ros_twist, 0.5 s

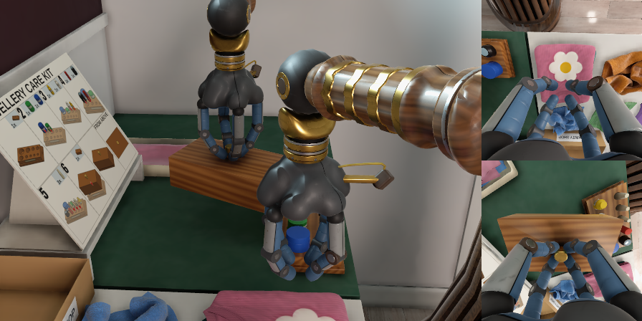R 565 -58 181, 0 0 -100, -32 95 0, 17, tips 0 -21 178, 18 0 178, -1 16 178, -18 0 178. L 438 300 164, 0 -1 -100, -71 71 0, 27, tips 0 24 179, 24 0 179, 0 -23 179, -23 -1 179. Base. Camera 491 952 652, 5 -90 -44, -100 -5 -1

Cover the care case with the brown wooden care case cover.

right_twist: {linear: {x: -0.058, y: 0.024, z: 0.002}, angular: {x: 0.01, y: 0.00, z: -0.47}}
right_gripper: {position: 0.002}
right_thumb: {thumb_x: 0.000, thumb_y: 0.002, thumb_z: -0.002}
right_index: {index_x: 0.000, index_y: 0.000, index_z: 0.000}
right_middle: {middle_x: 0.000, middle_y: 0.000, middle_z: 0.000}
right_ring: {ring_x: -0.002, ring_y: 0.000, ring_z: 0.002}
left_twist: {linear: {x: 0.000, y: 0.000, z: 0.000}, angular: {x: 0.00, y: 0.00, z: 0.00}}
left_gripper: {position: 0.028}
left_thumb: {thumb_x: 0.000, thumb_y: 0.000, thumb_z: 0.000}
left_index: {index_x: 0.000, index_y: 0.000, index_z: 0.000}
left_middle: {middle_x: 0.000, middle_y: 0.000, middle_z: 0.000}
left_ring: {ring_x: 0.000, ring_y: 0.000, ring_z: 0.000}
cmd_vel: {linear: {x: 0.000, y: 0.000}, angular: {z: 0.000}}
